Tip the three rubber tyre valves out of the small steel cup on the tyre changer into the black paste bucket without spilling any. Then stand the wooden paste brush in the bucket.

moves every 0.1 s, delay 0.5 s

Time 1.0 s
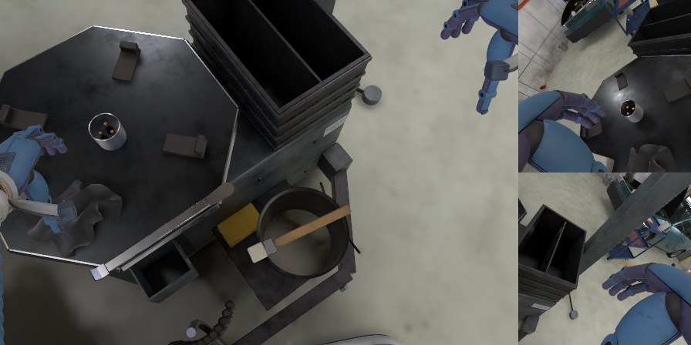C570 R583634343500600500482500598116t515473639i523611642m506611642r489611637e707610301 L422657302500600500518500402116t515527639i523389642m506389642r489388637e411676179

hold
R502497499
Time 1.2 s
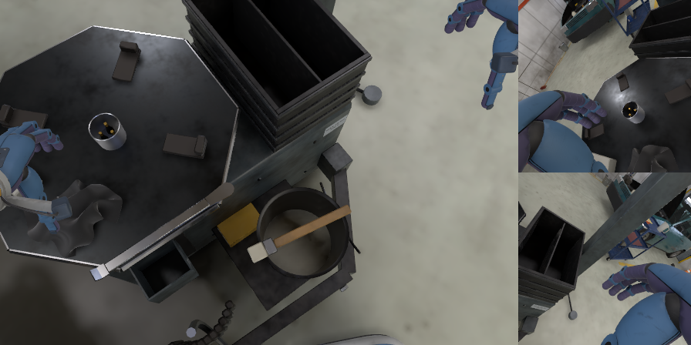C570 R583630343500600501482500598116t515473639i523611642m506611642r489611637e707606301 L422654302500600500518500402116t515527639i523389642m506389642r489388637e410669177

R502499498500501501500t500502501i500498500m500498500r500498500 L501496499t500498501i500502500m500502500r500502500
R500506497499504501500t500505502i500495500m500494500r500494500 L500499501500498500500t500499500i500501500m500501500r500504500
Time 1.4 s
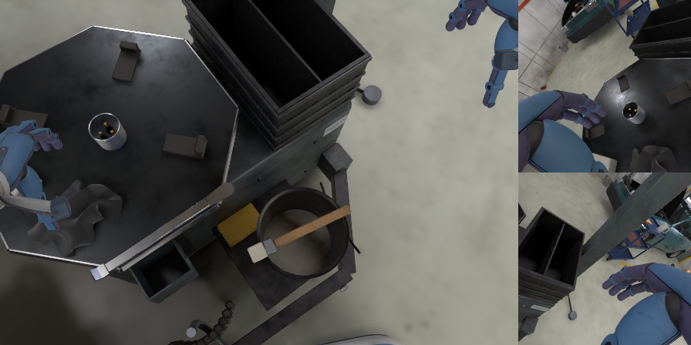C570 R583630343500600500482500598116t515473639i523611642m506611642r489611637e707604300 L422654301500600500518500402116t515527639i523389642m506389642r489388637e410665175

R498514497497508502500t500508502i500491500m500491500r500491500 L500502504501497499500t500489504i500507502m500504501r500504500
R495524497494513503500t500510502i500490500m500490500r500490500 L499503505501497498500t500499500i500502500m500502500r500501500
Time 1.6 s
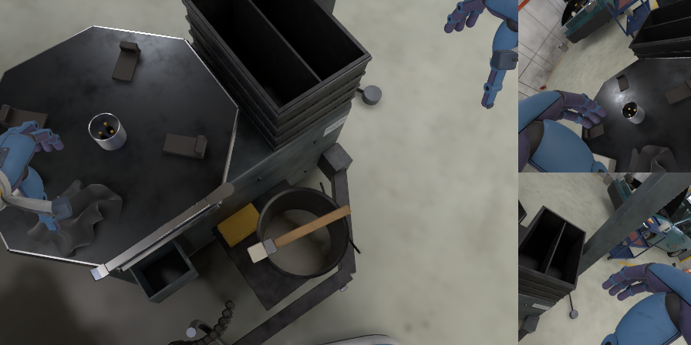C570 R582630343501600500482501598116t515473639i523611642m506611642r489612637e707604300 L422654302501600500518500402116t515527639i523389642m506389642r489388637e410665175

R494531495492517504500t500510501i500489500m500490500r500490500 L499503505501496498500t500496501i500501500m500501500r500501500
R493536494491520505500t500508503i500489500m500489500r500489500 L499504506502495498500t500503499i500499499m500501500
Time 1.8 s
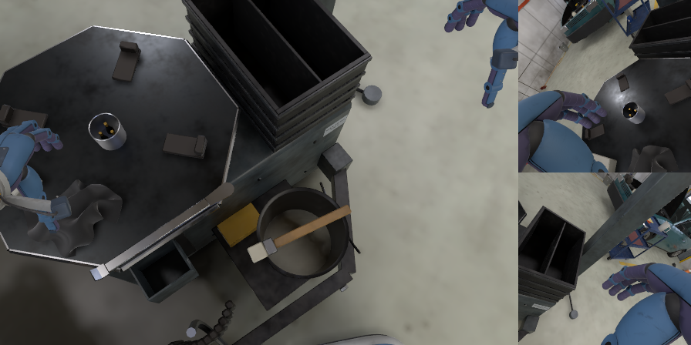C570 R583630343500600500482500598116t515473639i523611642m506611642r489611637e707604300 L422654302500600500518500402116t515527639i523389642m506389642r489389637e410665175

R494538493491521505500t500511500i500489500m500489500r500489500 L498505507503494497500m500501500
R493540493490522505500i500489500m500489500r500489500 L498506509503494497500
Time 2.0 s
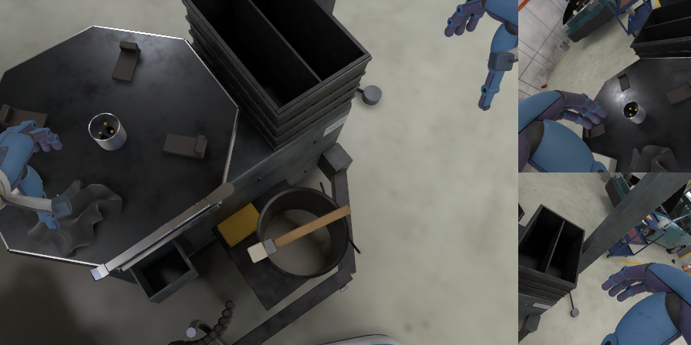C570 R582633342499600498486502599116t515476640i523607642m506607642r489608637e707605300 L422654302501600501520500402116t515525639i523391642m506390642r489391637e410665175

R493540493490522505500t500508499i500495500m500495500r500495500 L497507510503493497500
R494540493491521505500t500505500i500495500m500495500r500495500 L497508510503492496500
